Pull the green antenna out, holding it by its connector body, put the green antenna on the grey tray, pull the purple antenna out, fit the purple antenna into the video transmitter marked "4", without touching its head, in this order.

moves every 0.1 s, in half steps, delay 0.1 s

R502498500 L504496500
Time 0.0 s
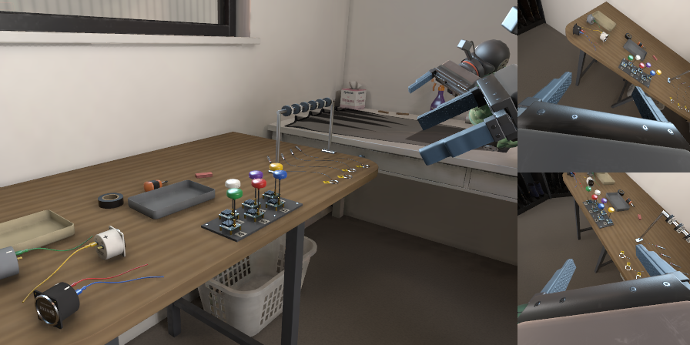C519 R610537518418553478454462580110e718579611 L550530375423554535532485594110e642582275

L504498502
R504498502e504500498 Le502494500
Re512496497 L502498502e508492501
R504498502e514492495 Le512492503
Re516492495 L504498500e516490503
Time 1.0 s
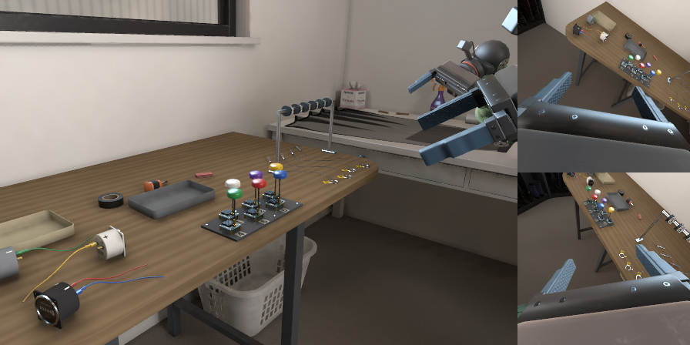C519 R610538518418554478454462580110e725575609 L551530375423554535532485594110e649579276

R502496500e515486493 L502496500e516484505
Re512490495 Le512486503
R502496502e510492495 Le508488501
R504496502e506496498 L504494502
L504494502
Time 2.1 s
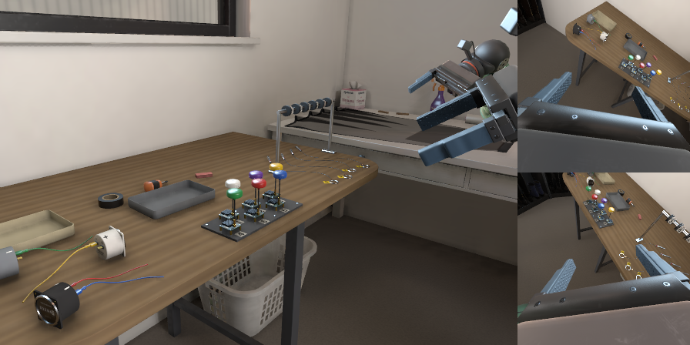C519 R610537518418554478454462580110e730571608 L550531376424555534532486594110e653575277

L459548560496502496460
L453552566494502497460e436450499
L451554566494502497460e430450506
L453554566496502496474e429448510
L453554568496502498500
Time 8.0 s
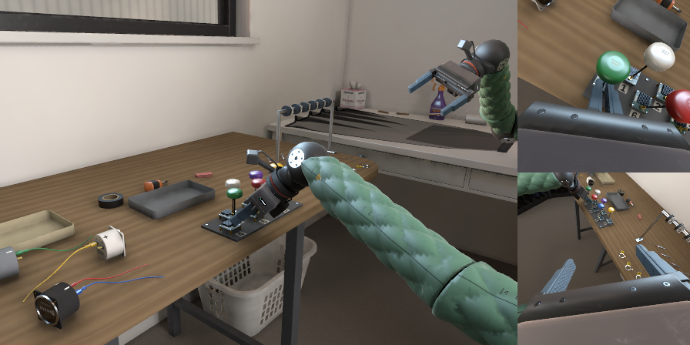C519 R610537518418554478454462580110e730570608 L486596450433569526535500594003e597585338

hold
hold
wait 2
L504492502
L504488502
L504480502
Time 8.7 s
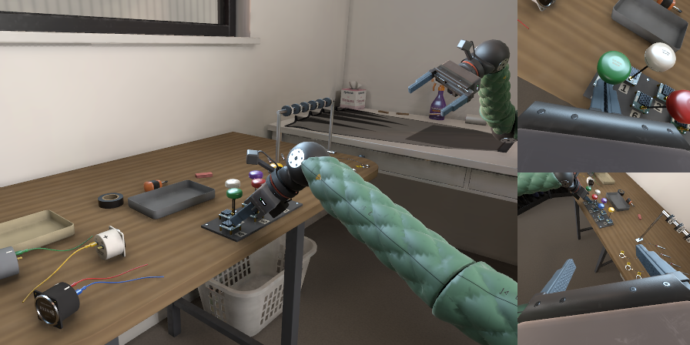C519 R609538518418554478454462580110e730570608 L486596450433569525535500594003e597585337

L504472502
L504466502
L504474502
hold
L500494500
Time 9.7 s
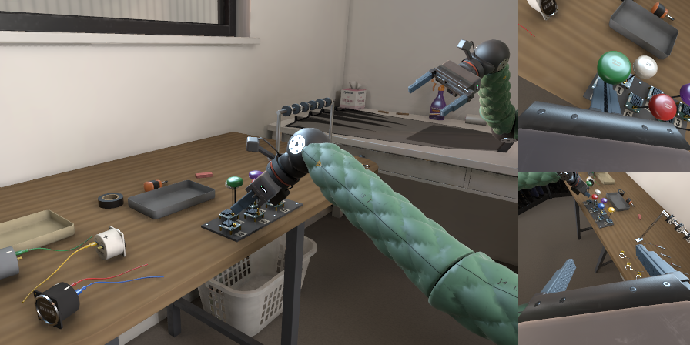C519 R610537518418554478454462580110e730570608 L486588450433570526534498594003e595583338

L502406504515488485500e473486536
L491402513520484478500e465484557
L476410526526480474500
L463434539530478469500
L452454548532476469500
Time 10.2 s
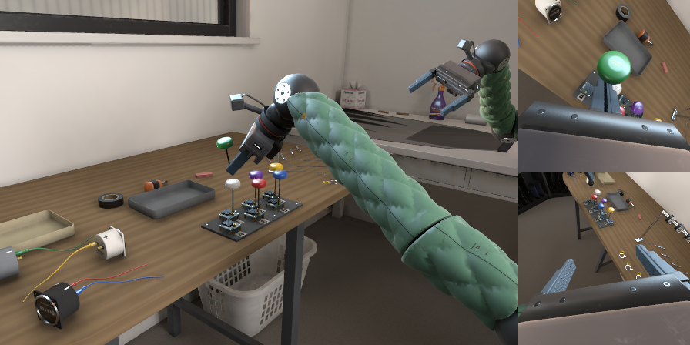C519 R610537518418554478454462580110e730570608 L482566454444577531518475595003e588578348

L446472553532474469500
L442480555530474469500
L439486559532476469500
L435490562532474469500e474472617
L433494562532474469500e476464616
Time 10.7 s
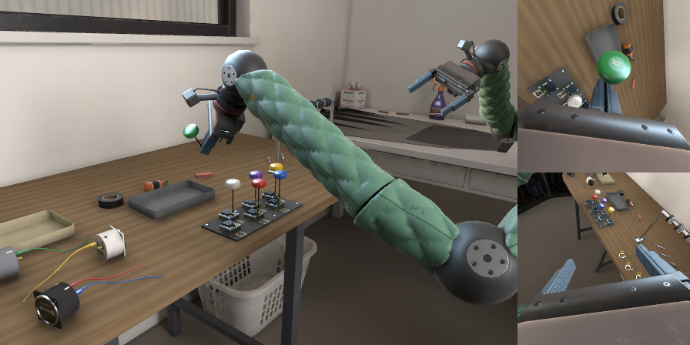C519 R610537518418554478454462580110e730570608 L466561469460581543485448584003e579573374

L435494562532474469500e477454610
L435496558532474469500
L435500558532474469500
L438512553532474469500
L446528547532474471500
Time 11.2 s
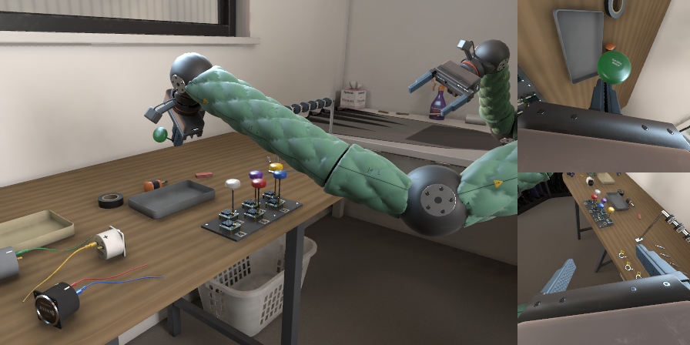C519 R610537518418554478454462580110e730570608 L448561486473576559449437558003e572560401

L459552538530476473500
L470576527528476474500
L487590511522480478500
L498594502517484483500
L504572496511490489500
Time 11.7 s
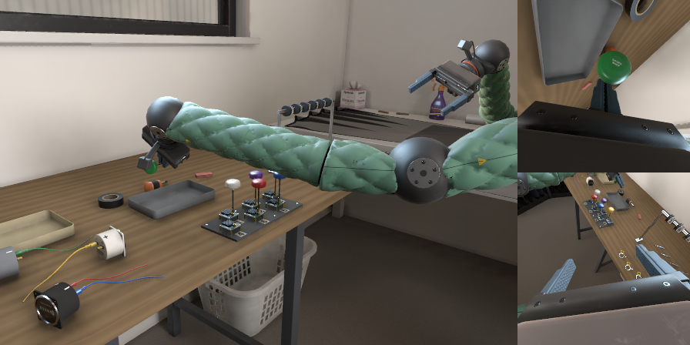C519 R610538518418553478454462580110e730570608 L439580495478566572425442531003e571552414

L506550496507494493500
L504520496504496498500
hold
hold
hold
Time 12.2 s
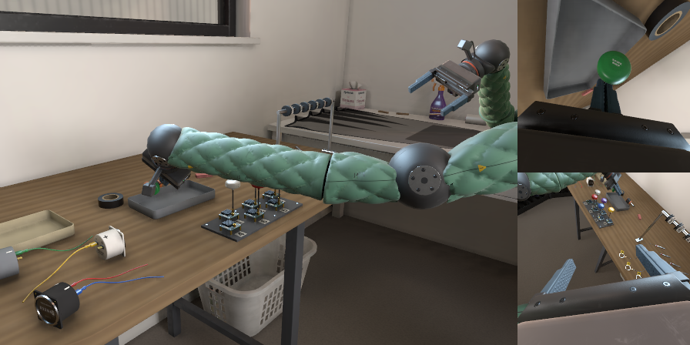C519 R610537518418553478454462580110e730570608 L439589495478564574421444524003e573554415

L506508496
L505524494
L507532493
L508530495
L508520497
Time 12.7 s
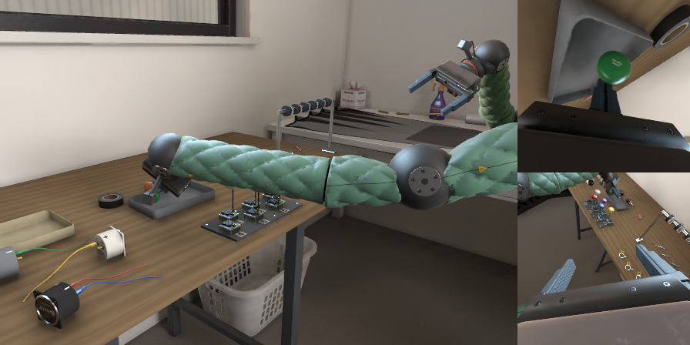C519 R610538518418553478454462580110e730570608 L439595494478564574421444524003e573555415

L508510497
hold
L506498496
hold
L508494497
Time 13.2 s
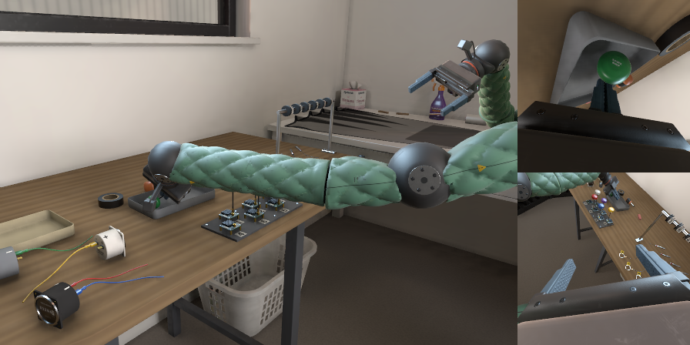C519 R610537518418553478454462580110e730570608 L439599494478564574421444525003e573554416

hold
hold
L508494495500500500510
hold
hold
hold
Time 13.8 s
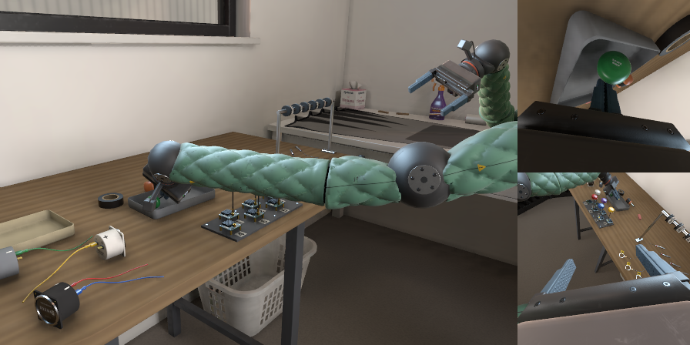C519 R610537518418553478454462580110e730570608 L439599494478564574421444525006e573554416

hold
hold
hold
L509478491
L511458485
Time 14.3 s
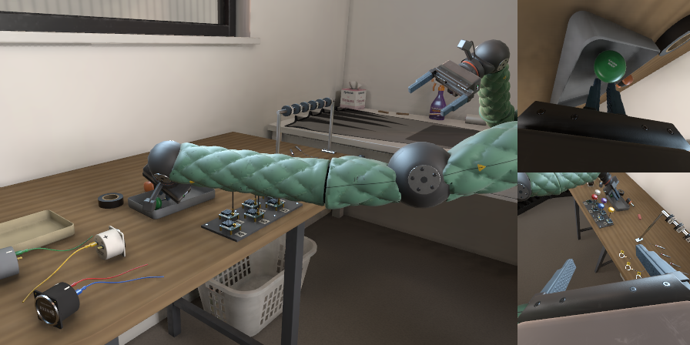C519 R610537518418553478454462580110e730570608 L439599494478564574421444525013e573554416

L509432483497502508500
L505412486491506517500
L505400490488510523500
L509398493486512527500
L527412490483514534500
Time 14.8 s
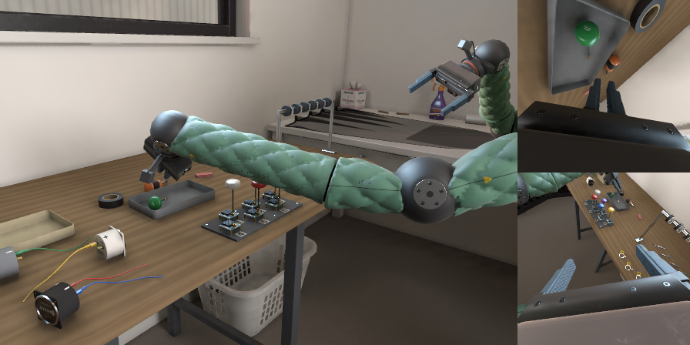C519 R610537518418553478454462580110e730570608 L440580491473565571429437531013e574560410

L547428482479516542500
L564452479478518544500
L574466478478518544500
L580482477477518542500
L588490477476518544500
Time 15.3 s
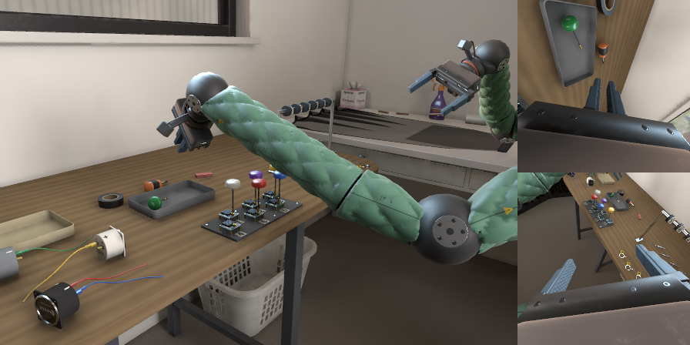C519 R610537518418553478454462580110e730570608 L453563487458566563461425553013e579574396

L590494474478518544500
L590496474477520542500e538550427
L590498474477520542500e538544427
L592498476478518544500e540538422
L590496476478518544500e538530421
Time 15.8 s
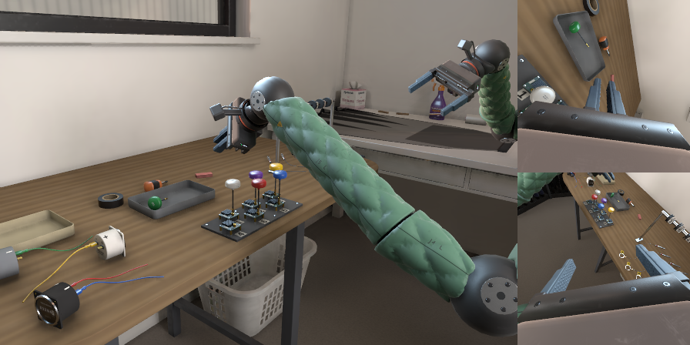C519 R610537518418553478454462580110e730570608 L476562480442559557502432573013e589589373

L594496476476518544500e537522419
L590498476475518542500e538518421
L587504479476518544500e538512421
L577516480477518542500e538510425
L571532482477520542500e542512426
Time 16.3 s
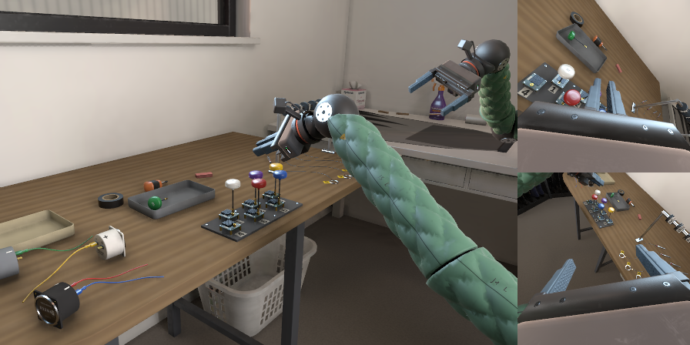C519 R610537518418553478454462580110e730570608 L500561474430545555538457582013e600595350

L551556488477518542500
L530578496479516540500
L508586503483514534500e536520477
L491580511488510525500
L476560522491506517500
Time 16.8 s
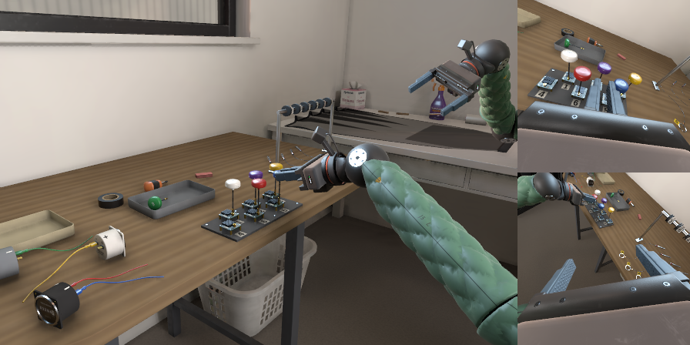C519 R610537518418554478454462580110e730571608 L511578471425529559560492580013e611598334

L466532531
L464512529498502502500
L470506525e481502540
L485500513e492506529
Le495502516
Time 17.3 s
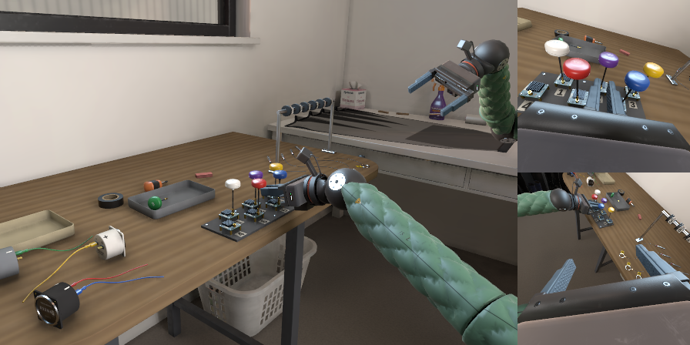C519 R609538518418554478454462580110e730571608 L502588478425526561563500578013e610600340

hold
L502496498
hold
hold
hold
L500498498
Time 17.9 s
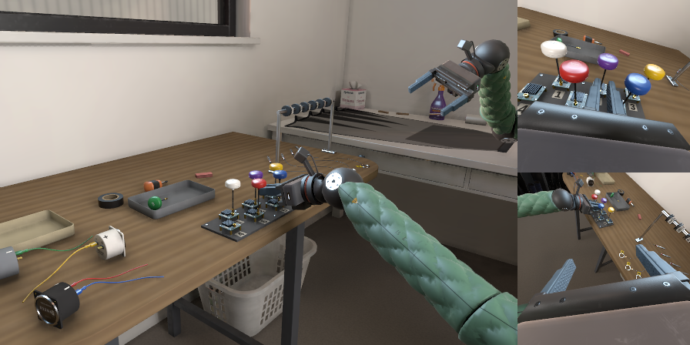C519 R610538518418554478454462580110e730570608 L502588479425526561563500578013e609600341

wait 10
L504496500
hold
hold
hold
L493498507
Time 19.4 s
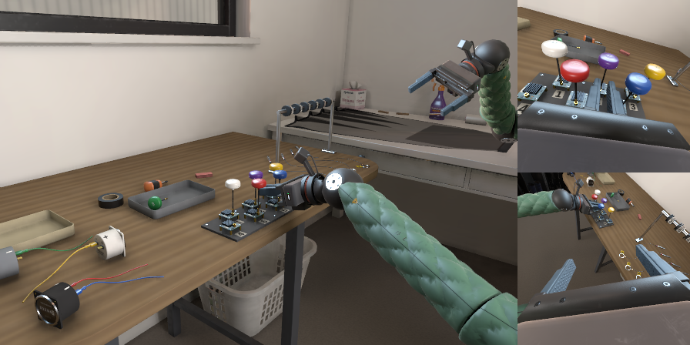C519 R610537518418554478454462580110e730570608 L502588478425526561563500578013e610600341

L485500513
L483500515
L485500515
L487498513
L491496509
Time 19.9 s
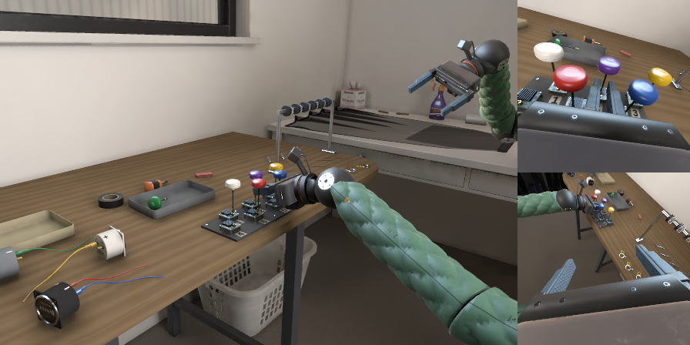C519 R610538518418554478454462580110e730570608 L498589481425526561563500578013e607600345

hold
hold
hold
L502496500500500500487
hold
hold
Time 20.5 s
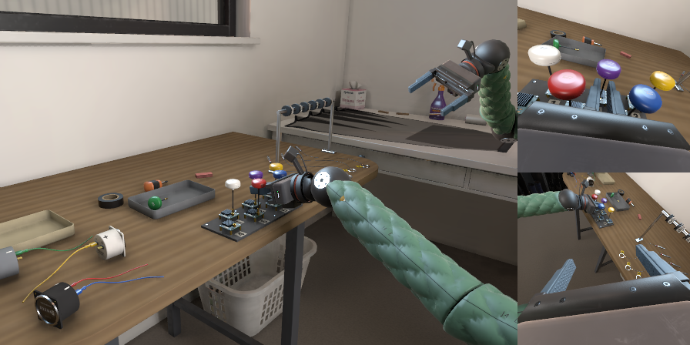C519 R610537518418553478454462580110e730570608 L497589483425526561563500578013e606599346

hold
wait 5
L502492500
L504484500
L511474493
L523464484502500502500
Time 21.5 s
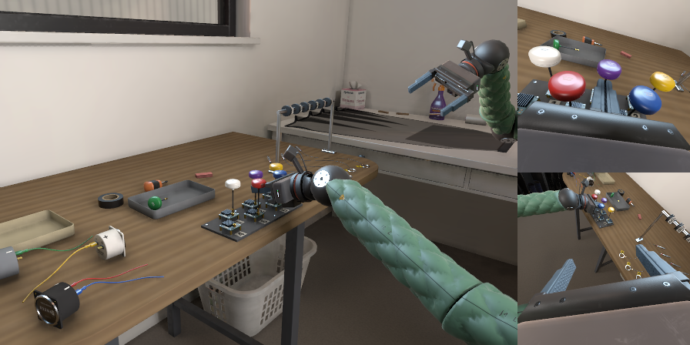C519 R609538518418554478454462580110e730570608 L496588483425526561563501578002e606599346

L542470470e514502473
L551474462e521502462
L554476453e522498454
L546474450
L521478438
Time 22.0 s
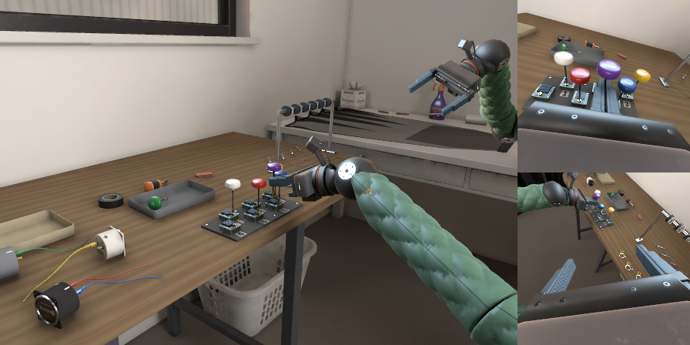C519 R610537518418553478454462580110e730570608 L508580473425526561563500578002e610598336

L494480426
L462486423e493454444
L437492423e488452455
L428498434e481454467
L432504449e479462484
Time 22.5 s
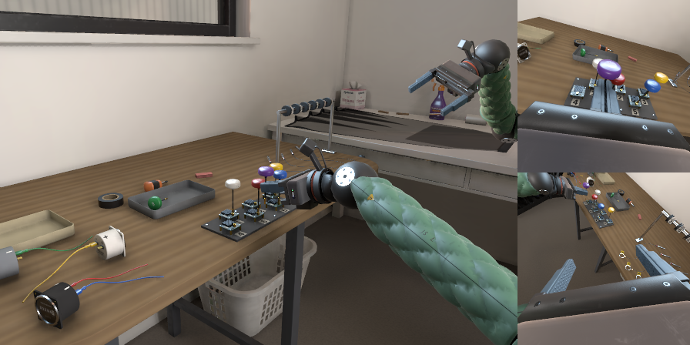C519 R610537518418554478454462580110e730570608 L500577454425525561563500578002e611588319

L442516477
L454524502
L467524515
L477520514
L491510509
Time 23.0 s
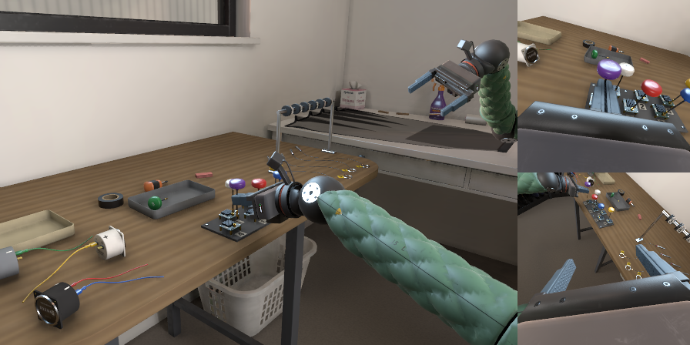C519 R609538518418554478454462580110e730570608 L486583450425526561563500578002e607583319

hold
L504496500
L504496500
hold
hold
hold
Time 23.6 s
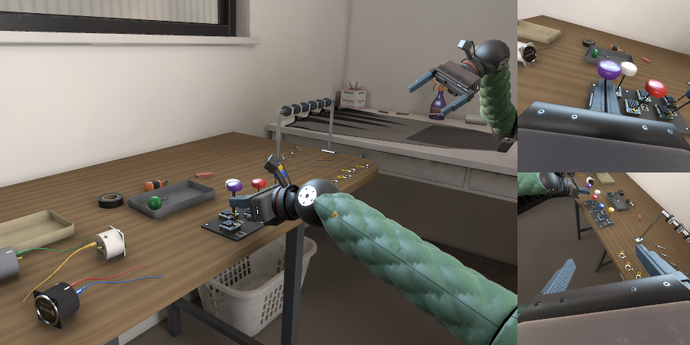C519 R610537518418554478454462580110e730570608 L485585451425526561563500578002e606583320

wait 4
L502500500
L502506500
L504508500
L504506500
L502504500
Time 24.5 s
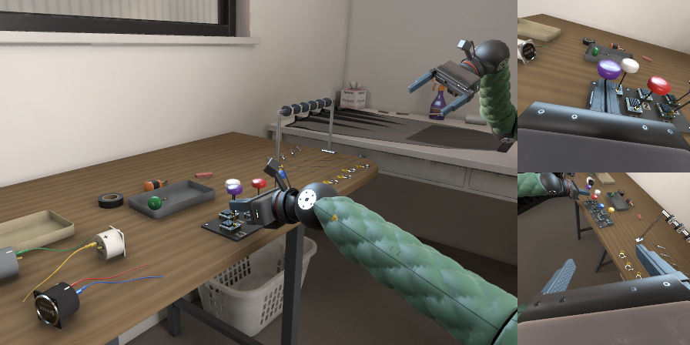C519 R610537518418554478454462580110e730570608 L485587451425526561563500578002e606584320

L502504500
L502508500
L502510500
L502512500
L500514502
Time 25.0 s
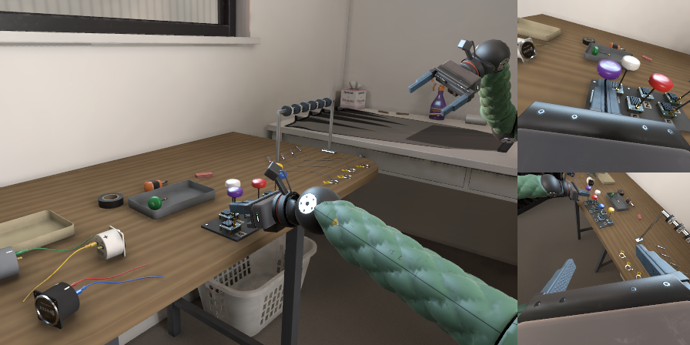C519 R610537518418553478454462580110e730570608 L485588451425524561563500578002e607585321

hold
hold
L500512500
L500514500
Le499510512
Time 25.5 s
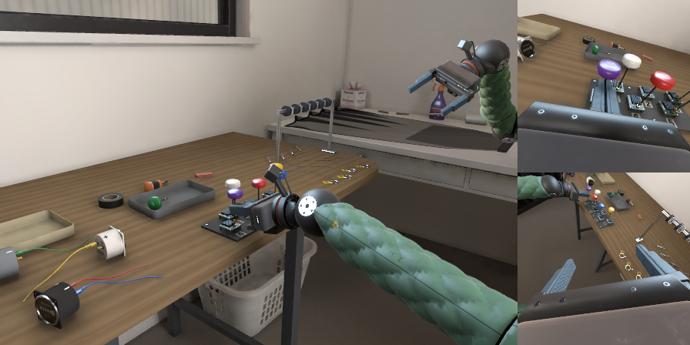C519 R610538518418554478454462580110e730571608 L485589451425524561563500578002e607586321

hold
hold
hold
L502502500
L502496500
L502494500
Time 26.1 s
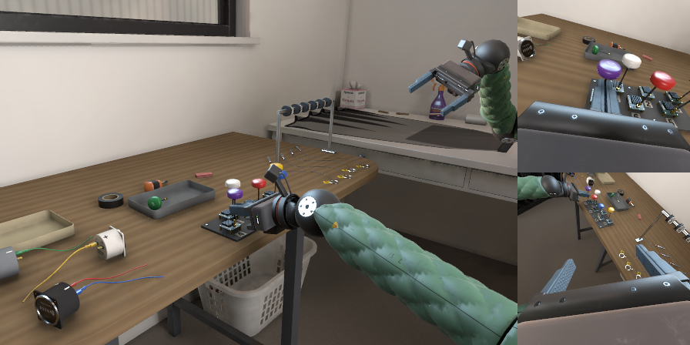C519 R610538518418554478454462580110e730571608 L485589451425524561563500578002e608587322

hold
L502494500
hold
hold
L502494500500500500511
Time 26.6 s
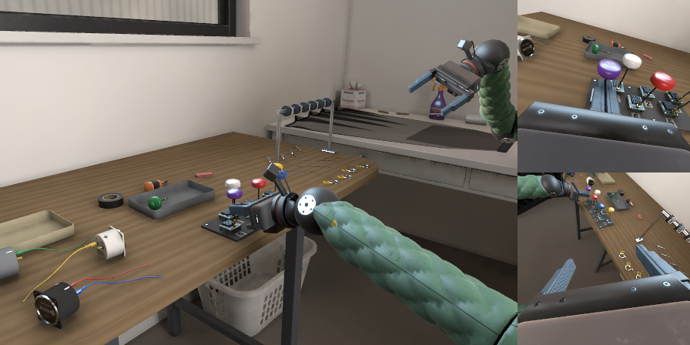C519 R610537518418554478454462580110e730571608 L485589451425526561563500578002e607586321

L502496500
hold
hold
hold
hold
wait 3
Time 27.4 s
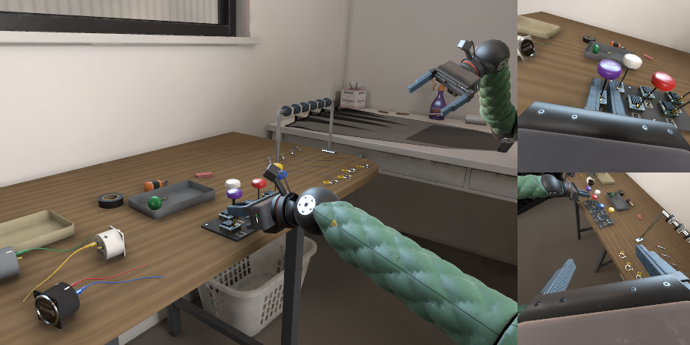C519 R610537518418554478454462580110e730570608 L485589451425526561563500578013e607586321

L504496502
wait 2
L502496502
hold
L504496500
L513496491
L525494482
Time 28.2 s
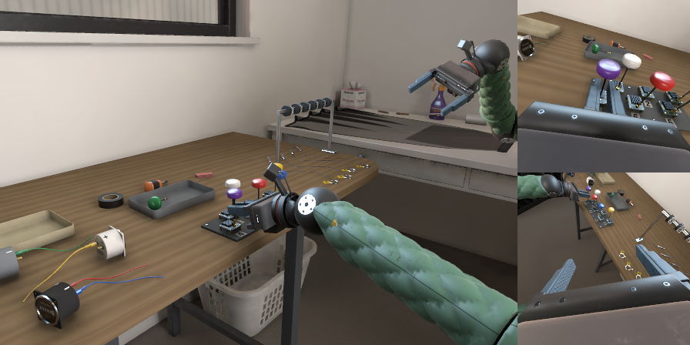C519 R610537518418554478454462580110e730570608 L485589451425526561563500578013e607586321

L536490475
L540482471
L542462470
L538446473e509480469
L530450479e506484477
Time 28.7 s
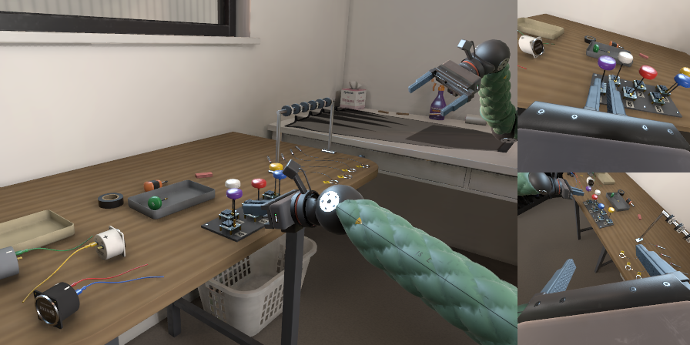C519 R610537518418554478454462580110e730570608 L495583443425526561563500578013e612583312

L519466486e499486488
L510482495e496492496
Le494500504
hold
L504496500
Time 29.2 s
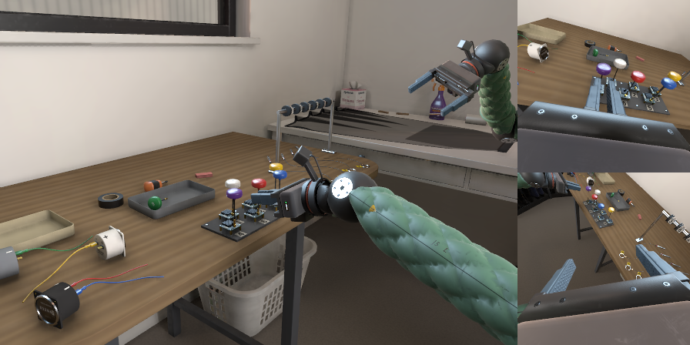C519 R610538518418554478454462580110e730571608 L498578441425526561563500578013e613580307

hold
hold
L502496500
hold
hold
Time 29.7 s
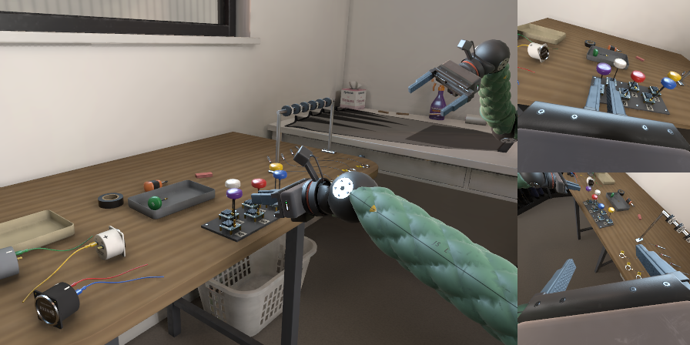C519 R610537518418554478454462580110e730571608 L498578441425526561563500578013e614579307

hold
hold
hold
hold
hold
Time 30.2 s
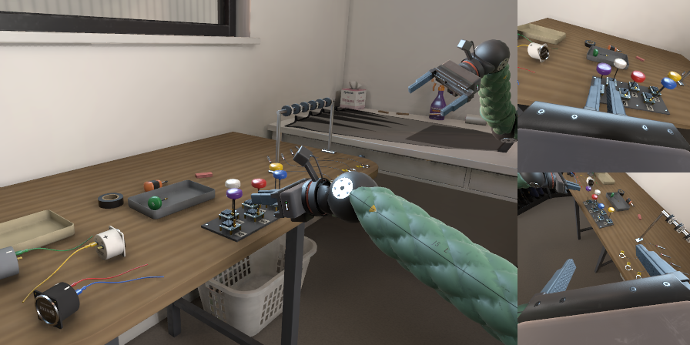C519 R610537518418554478454462580110e730571608 L498578441425526561563500578013e614579307

done
